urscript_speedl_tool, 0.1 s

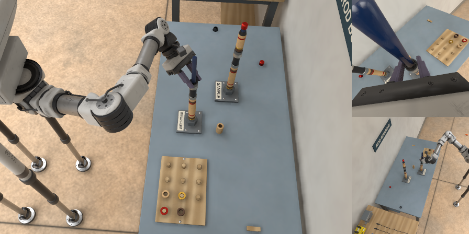R 66 970 699, 57 67 -47, -64 1 -77, 32. Base. Camera 1267, 0 87 49, 100 0 0

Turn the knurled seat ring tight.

speedl(in_tool([0.000, -0.003, 0.000, -0.23, -0.01, 0.22]), a=5)
rq_move(155)
set_base([0.000, 0.000, 0.00])
